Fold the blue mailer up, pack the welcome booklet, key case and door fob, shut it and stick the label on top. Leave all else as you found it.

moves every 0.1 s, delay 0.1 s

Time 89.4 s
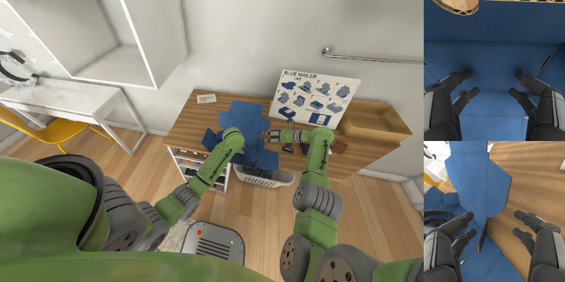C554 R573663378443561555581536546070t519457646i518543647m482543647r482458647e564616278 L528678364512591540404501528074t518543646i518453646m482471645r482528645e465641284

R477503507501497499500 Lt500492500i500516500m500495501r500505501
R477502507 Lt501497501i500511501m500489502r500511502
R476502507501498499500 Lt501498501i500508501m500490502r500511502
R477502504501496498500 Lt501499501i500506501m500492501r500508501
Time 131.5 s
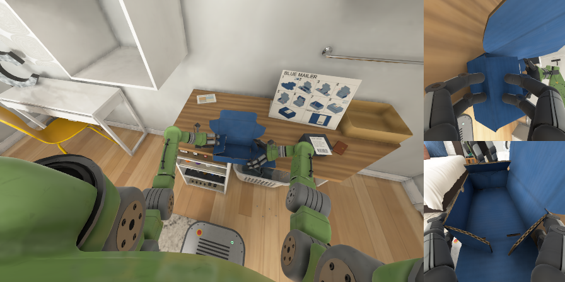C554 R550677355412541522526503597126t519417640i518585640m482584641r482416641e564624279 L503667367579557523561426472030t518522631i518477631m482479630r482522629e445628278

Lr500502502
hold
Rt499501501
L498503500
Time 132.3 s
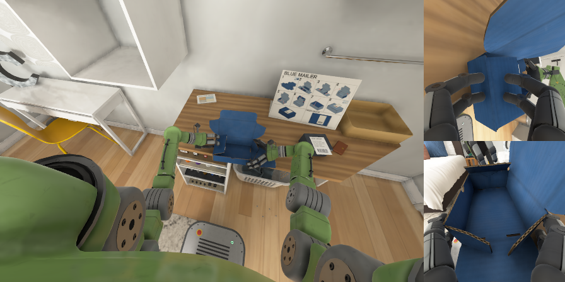C554 R550677355412541522526503597126t518416641i518584641m482584641r482416641e564624279 L503667367579557523561426472030t518523631i518477631m482477630r482523631e445628278

L500503499500500502500
L503504498500499506500
L504505498501498510500
L503504499502497513500
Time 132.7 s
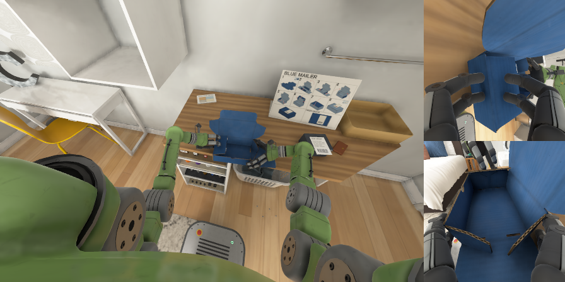C554 R550677355412541522526503597126t518416641i518585641m482584641r482416641e565624279 L504668367574563524567431473030t518523631i518477631m482476630r482524631e446628276

L502506499503497514500r500500499
Rt501501501 L501505500503497514500
Ri500497501 L501506501504495516500m500502501
L502508502507493520500m500502500
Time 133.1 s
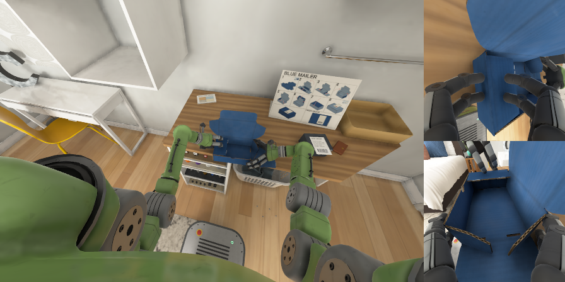C554 R550677355412541522526503597126t519415641i518584641m482584641r482416641e564624279 L504670367557576531582449474030t518523631i518477631m482476631r482524630e447627273

Rt500502501i500497501 L503509503510493523500r500499501
L503511504512492524500
L502513505513492521500
L501514505512494514500r500498502
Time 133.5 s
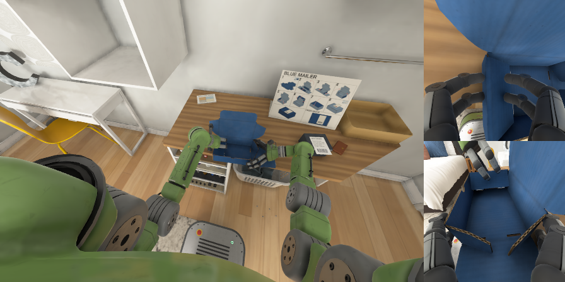C554 R550677356412541522526503597126t519416641i518583641m482584641r482416641e564624279 L505673369525583549596483479030t518523631i518477631m482476631r482524630e450627270

L499512503509497508500
Lm500502500
hold
L498504501
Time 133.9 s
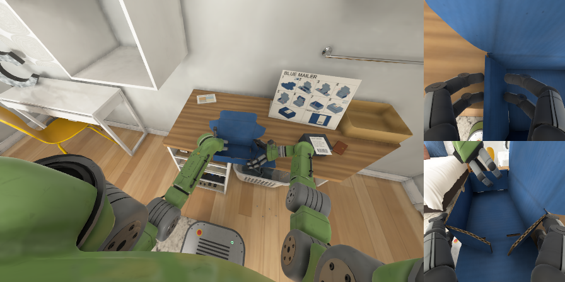C554 R550677356412541522526503597126t519416641i518583641m482584641r482416641e564624279 L505675370518581556598492480030t518523631i518477631m482476631r482524632e450628268

Rt499502500 Lr500497499
Ri500499501
Rt499501500 L497506501501500499500t500495500m500501500r500498499
L497509502503500498500
L496511502
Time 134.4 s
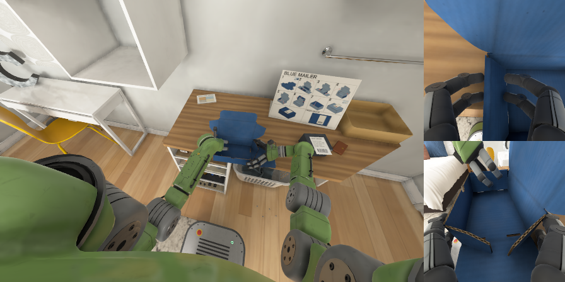C554 R550677356412541522526503597126t518417641i518584641m482584641r482416641e564624279 L505676370519579558598491480027t518520631i518477631m482476631r482523631e450629267

L495510501501500500500t500498500
Rt501500500 L495507501501500502500t500498500
Rt501499499m500501499 L495505501500499504500r500499500
Rt501493495i500506496m500506495r500494496 L495504501500499505500t500498500
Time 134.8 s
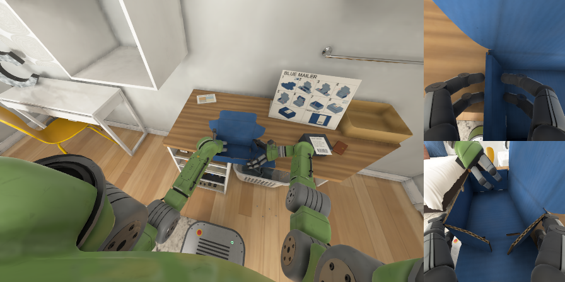C554 R550677356412541522526503597126t518417641i518583641m482584641r482416641e564624279 L505679371518578560598493481024t518517631i518477631m482477631r482523631e450630267

Rt500490493i500509493m500508494r500492494 L496503501501498506500
L496503500501498506500t500498500
Rt500497498 L496502500501498506500
L497502501501498506500
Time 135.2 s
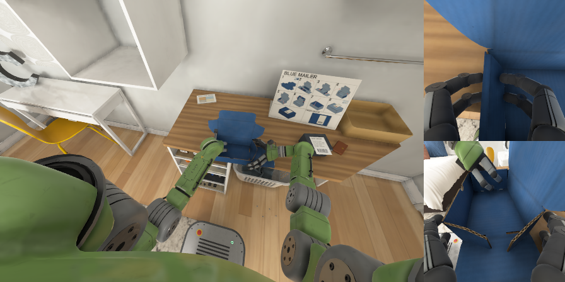C554 R550677355412541522526503597126t518407634i518591635m482591636r482409635e564624279 L503679371509579561599502484022t518515631i518477631m482477631r482523631e451630268

Rt500501501 L497501501501499505500t500499500
L498501500500499503500
Lt500499500
hold
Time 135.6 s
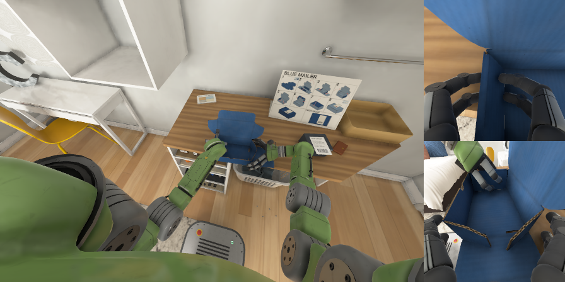C554 R550677355412541522526503597126t519408635i518592634m482592635r482408635e564624279 L503679371503578562599508486021t518514631i518476631m482477631r482524631e452630269

Lt500499500
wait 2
Lt500499497i500508496m500508496r500492496
L497502500t500491492i500521489m500521489r500479489
Lt500484487i500529481m500529481r500470480
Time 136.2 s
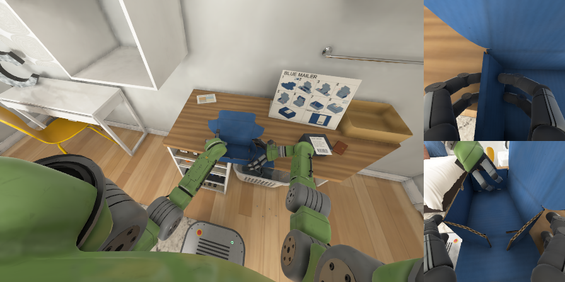C554 R550677355412541522526503597126t519408635i518592634m482592635r482408635e564624279 L503679371503578562599508486017t518512630i518479629m482480629r482521630e452630269

Lt500484489i500527483m500526483r500472482
L497502500i500522486m500521487r500479486
Lt500485492i500520489m500519490r500483492
Lt500488493i500518490m500517491r500486494
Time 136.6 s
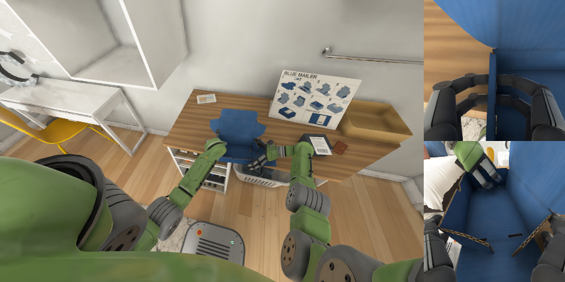C554 R550677355412541522526503597126t519408635i518592634m482592635r482408635e564624279 L503679371503578562599507486005t518508627i518487626m482488626r482510625e452630268

L497502499t500491495i500514493m500513494r500491496
Lt500495496i500509495m500508496r500495497
L498503499t500498499i500503499m500502499r500498499
L498503500t500501500i500499500m500500499r500500499
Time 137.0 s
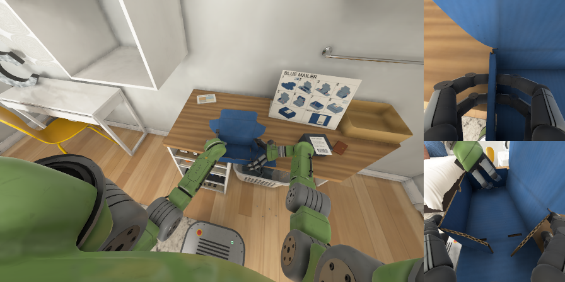C554 R550677355412541522526503597126t519408635i518592634m482592635r482408635e564624279 L503679370503578562599507486005t518508628i518487628m482488627r482510627e452630268

Lm500499500
L497500501500501500500r500500499
L496496501503501498500
L496492501505501496500m500500499
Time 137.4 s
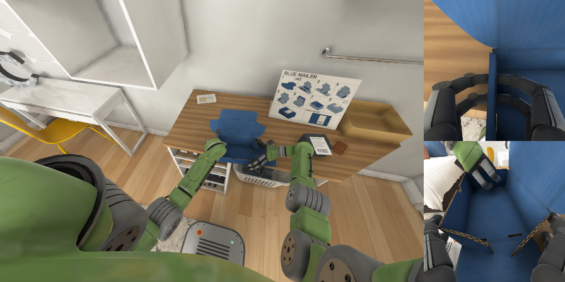C554 R550677355412541522526503597126t519408635i518592634m482592635r482408635e564624279 L503678370503578563599507485008t518510628i518486628m482487628r482511627e451630267

L495490501506502496500t500500499i500501499
L495490501507502495500m500501499
L495491501507502495500
L495492502506502496500t500499499
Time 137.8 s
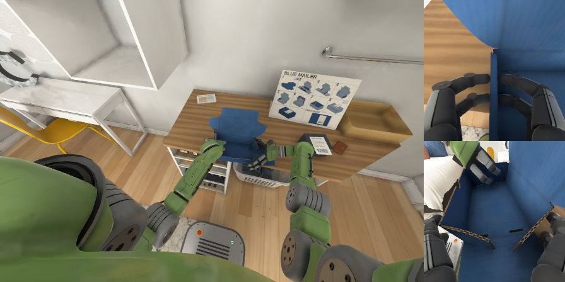C554 R550677355412541522526503597126t519408635i518592634m482592635r482408635e564624279 L502673371510571570599502484008t518510628i518486627m482487627r482511626e448631262

L496496502t500498499r500499499
L497500501501500499500i500501500
Lt500501502i500498503m500497503r500502503
Lt500502502i500501503m500496503r500505504
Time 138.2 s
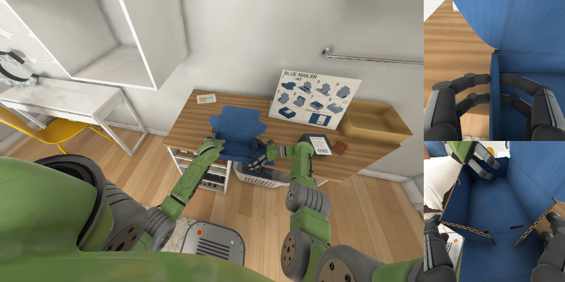C554 R550677356412541522526503597126t519408635i518592634m482592635r482408635e564624279 L502671372512567573599501483008t518511629i518487627m482486627r482511626e447631261

Li500502503m500497503
Li500504501r500503502
Li500505500m500499501
Li500505500
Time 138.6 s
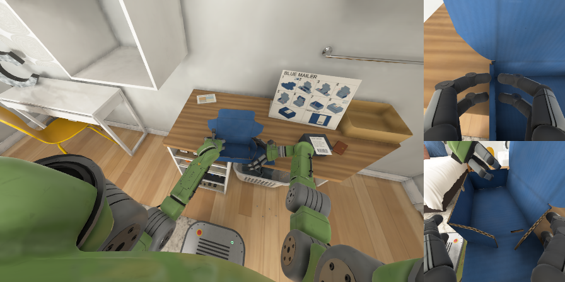C554 R550677356412541522526503597126t519408635i518592634m482592635r482408635e564624279 L502671372512567573599500483008t519513630i518488631m482483630r482515630e447631261

Li500505500
Li500505500
Lt500499499i500501499m500503499r500498499
Lt500497499i500502498m500505498r500495498
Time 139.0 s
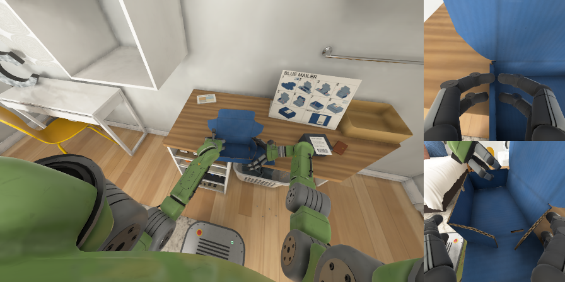C554 R550677355412541522526503597126t519408635i518592634m482592635r482408635e564624279 L502671371512567573599500483002t519513630i518494631m482482631r482515630e447631261

Lt500496500i500502500m500505500r500495500
Lm500504501r500496501
Lt500497501i500501501m500499500r500501501
Lt500496500
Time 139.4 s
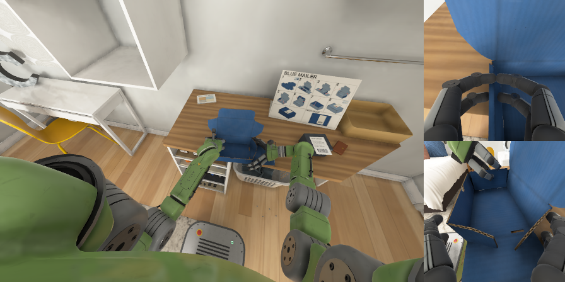C554 R550677356412541522526503597126t519408635i518592634m482592635r482408635e564624279 L502670372512567573599500483000t519509630i518495631m482485631r482513631e447631261

Lt500496500
Lt500500499i500502499m500502499r500497499
Lt500499498i500504497m500505498r500495498
L497502500
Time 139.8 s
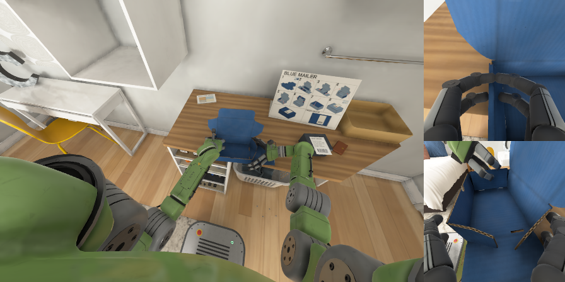C554 R550677356412541522526503597126t519408635i518592634m482592635r482408635e564624279 L502671371512567573599500483000t519508631i518495631m482484630r482514631e447631261

Li500504498m500504499
L498505501t500499499
L498511501
L497516500
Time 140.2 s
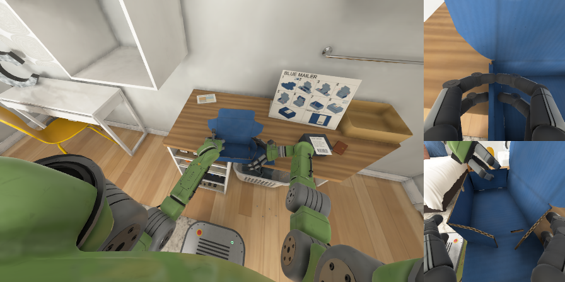C554 R550677356412541522526503597126t519408635i518592634m482592635r482408635e564624279 L502671372512567574599500483000t519508630i518496630m482485630r482513630e447631261

L497520500
L497523499
L496526498i500501501
Ri500499501 L496530498t500499500
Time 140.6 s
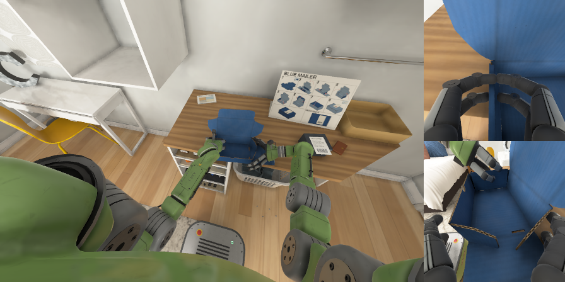C554 R550677356412541522526503597126t519408635i518592634m482592635r482408635e565624280 L503672373513565575599500483000t519508629i518496627m482485630r482512630e447632263

L495533498
L495533497
L495533496
hold
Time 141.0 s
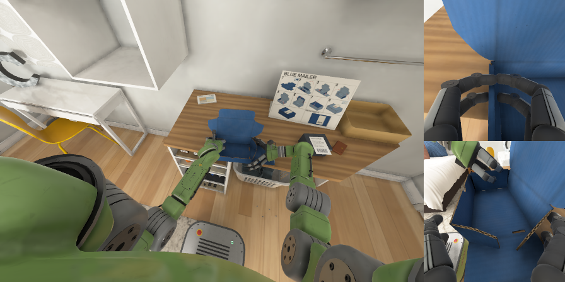C554 R550677356412541523526503596126t519408635i518593634m482592635r482408635e565624281 L503673374514564576599499483000t519509629i518496625m482485630r482512630e448632263

Ri500498501
hold
Ri500498501 Lt500498500i500503504
hold
Ri500497502
L495534496
L495536496
L495537496
Li500503505
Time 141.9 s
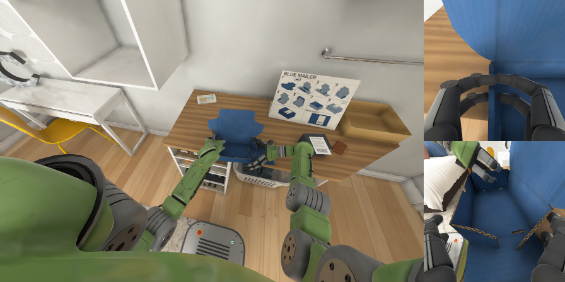C554 R551677357412541523526503596126t519408635i518593634m482592635r482408635e565624281 L503673375514563576599499483000t519509629i518496624m482485630r482512630e448632264

hold
hold
Ri500496502
hold
hold
hold
hold
hold
hold
hold
hold
hold
Ri500496503
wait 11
Ri500495502
hold
hold
hold
hold
hold
hold
Ri500497502
hold
hold
L494528494495499502500
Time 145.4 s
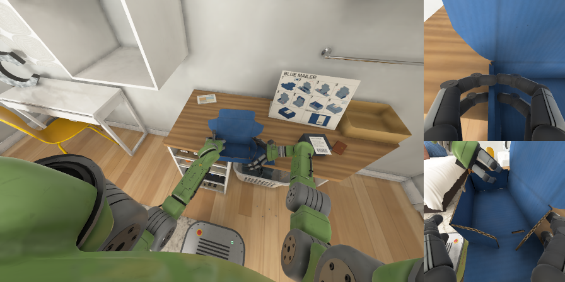C554 R551677357412541523526503596126t519408635i518592634m482592635r482408635e565624281 L503673375514563576599499483000t519509629i518496624m482485630r482512630e448632263

L493517492495497502500
R499503502 L494509493496497502500
R498502502i500499501 L494502494
R498500502i500502499 L495500496t500498499i500499503r500498499
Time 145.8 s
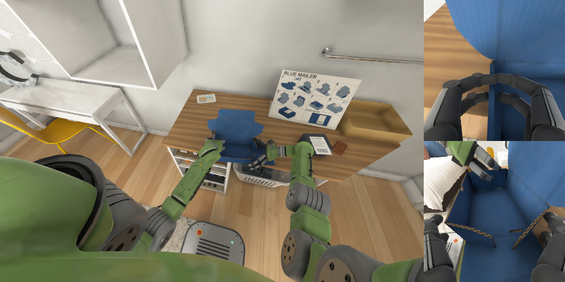C554 R550678356412541522526503597126t519408635i518589636m482592635r482408635e564623279 L501672371510566574599500487000t519510631i518497628m482485631r482513631e446631260

R497499502 Lt500501499i500494503m500502499r500499499
R497501501i500502499 Lt500504500i500490503m500501500r500501500
Li500490502
Ri500501499 Lt500503500i500491502r500501500
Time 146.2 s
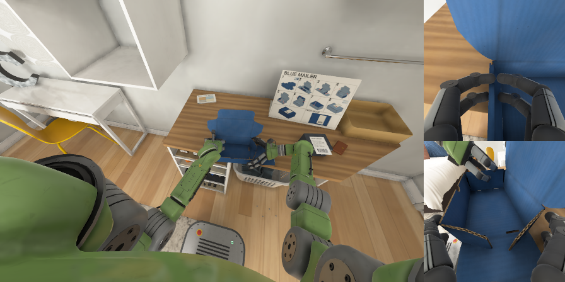C554 R550677357412541522526503597126t519408635i518591635m482592635r482408635e565623281 L501671371510566574599500487007t519513631i518490630m482484632r482514631e446631260

Lt500498500i500499501
Lt500494500i500505500r500499500
hold
Lt500495499i500506499
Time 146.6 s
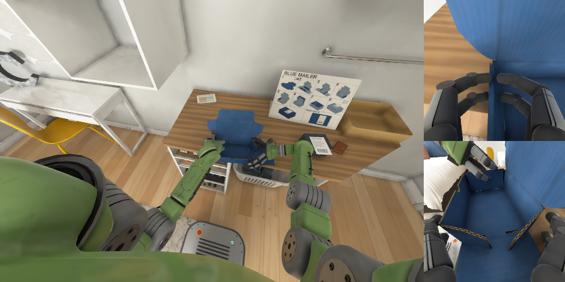C554 R550677357412541522526503597126t519408635i518592635m482592635r482408635e565623281 L501671371510566574599500487002t519509631i518490631m482484632r482515631e446631260

Lt500496500i500506500m500501499r500499499
Lt500497500
Lt500501499i500503498m500504498r500495498
Lt500501498m500505498
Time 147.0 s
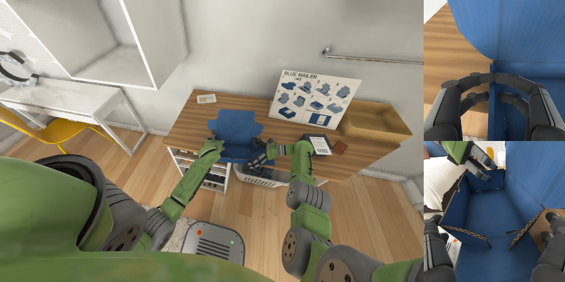C554 R550677357412541522526503597126t519408635i518592635m482592635r482408635e565623281 L501671371510566574599500487000t519506631i518493631m482485631r482516631e446631260

hold
Lm500504498r500496498
hold
hold
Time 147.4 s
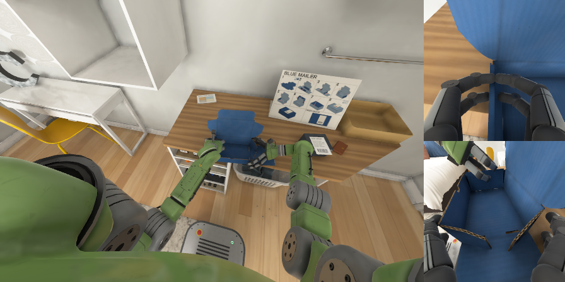C554 R550677357412541522526503597126t519408635i518592635m482592635r482408635e565623281 L501671371510566574599500487000t519508630i518494630m482486631r482514631e446631260

hold
Lr500497498
Lt500502500i500497500m500501499r500499498
L497503500499500500500t500507501i500492501m500499500r500501500
Lt500509501i500489501m500497500r500503500
hold
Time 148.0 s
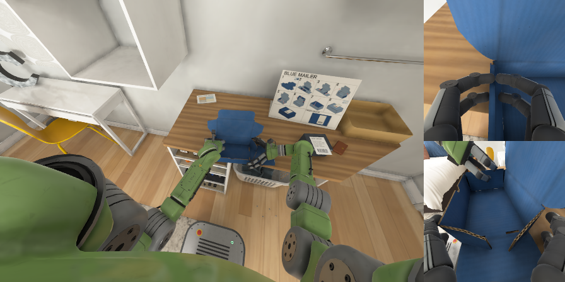C554 R550678357412541522526503597126t519408635i518592635m482592635r482408635e565623281 L501671370510567574599500487006t519512630i518490630m482485631r482515631e446631260

Lm500498500r500502500
hold
hold
L497503501499500500500
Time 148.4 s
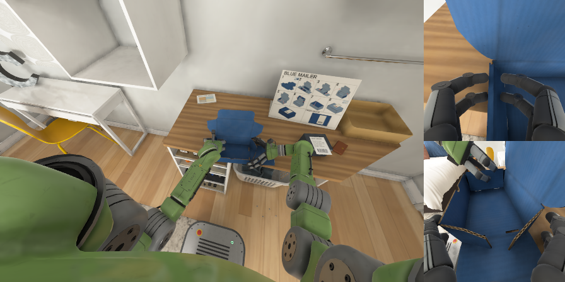C554 R550678357412541522526503597126t519408635i518592635m482592635r482408635e565623281 L501671370510567574599500487018t519517631i518483631m482483631r482518631e446631260

L497506501496500500500r500499499
L497509501493501499500
L497511501492501499500
L496512500492500499500m500501500r500498500
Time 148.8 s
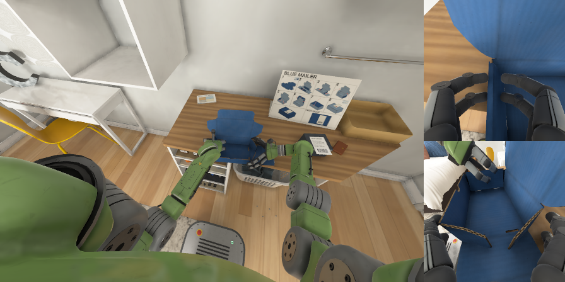C554 R550678357412541522526503597126t519408635i518592635m482592635r482408635e565623281 L501673370511571569599498487019t519517631i518483631m482482631r482518630e448631263

L496513500492500500500r500498500
L497512501492500501500t500496500m500504500r500499500
L497509501495500503500t500495500m500505500r500501500
L497506501499499504500m500501500
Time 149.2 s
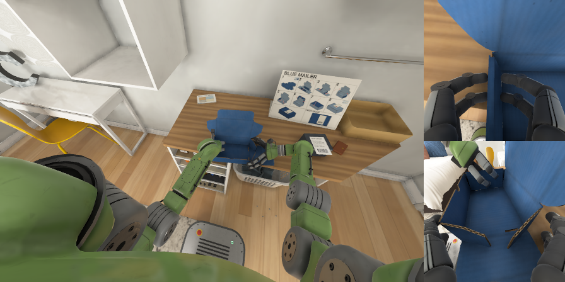C554 R550678357412541522526503597126t519408635i518592635m482592635r482408635e565623281 L501678370510578561599498487017t519515631i518483631m482484631r482518631e450630266

L497504500500499504500t500497500m500499500
L497504500500499504500t500501499i500502499m500503499r500498499
L497503501500498504500t500493494i500515492m500516491r500485492
L497503501500498504500t500485489i500525483m500526482r500474483
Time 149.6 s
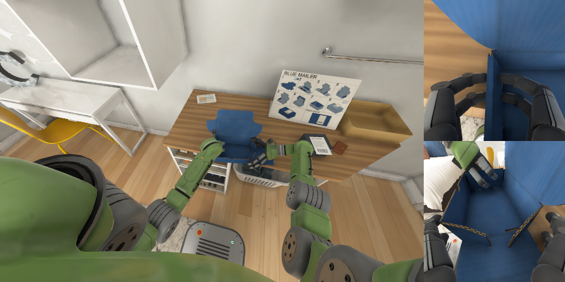C554 R550678357412541522526503597126t519408635i518592635m482592635r482408635e565623281 L500679370503579562599504489013t519513630i518483630m482485631r482519630e451630267

L497502500500499503500t500482487i500527480m500528478r500472480
L497502500500500502500i500522485m500523483r500477485
Lt500484489
L498502500i500523484
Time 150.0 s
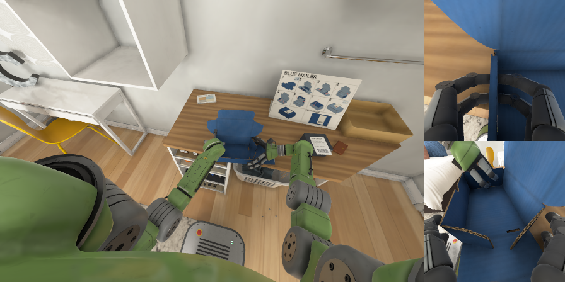C554 R550678357412541522526503597126t519408635i518592635m482592635r482408635e565623281 L500679370499578562599508491005t519510628i518489628m482490628r482512628e451630268

Li500523483
Lm500524481r500478484
Re518488506 L498503500e511491509
L498506500500500502500e512492509
L498508500e513497510
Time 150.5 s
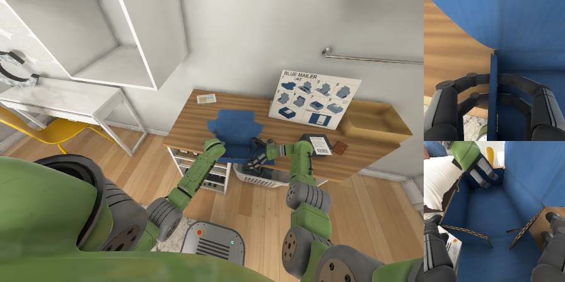C554 R550679357412541523526503597126t519408635i518592635m482592635r482408635e565623281 L500680370499578562599508491005t519510628i518489628m482490628r482512628e451630268

L497510500500500502500e513500510
L497512500499499503500e513500510
L497515499499499504500
L497517499
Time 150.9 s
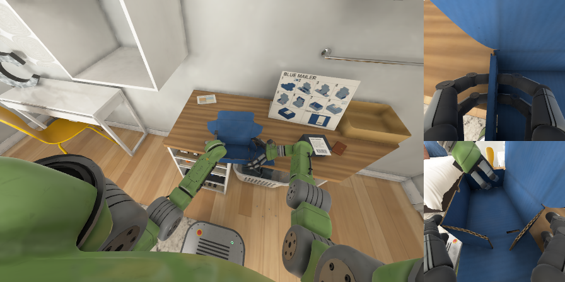C554 R550679358412541522526503597126t519408635i518592635m482592635r482408635e565623282 L500681372496577563599511493005t519510628i518488628m482490628r482512627e453630270

R498501500 Li500524482m500525481r500477484
L496517499
hold
hold
L497510499498501500500t499486491i500523484m500523483r500479486
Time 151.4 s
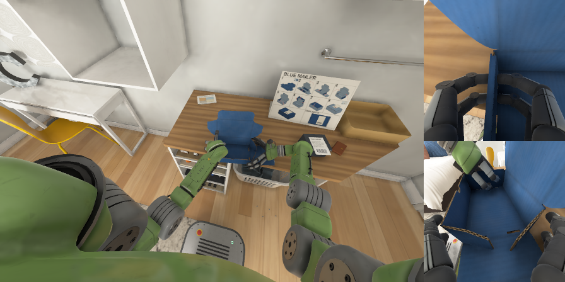C554 R550679358412541522526503597126t519408635i518592635m482592635r482408635e566623283 L501681372496577564599511493005t519510628i518488628m482490628r482512627e453630270

L497503499498502499500t500491494i500516490m500517489r500485491
L498502499t500497498i500506497m500507497r500494497
Lt500500499i500500501m500501500r500500499
Lt500501499i500499500m500499500r500501499
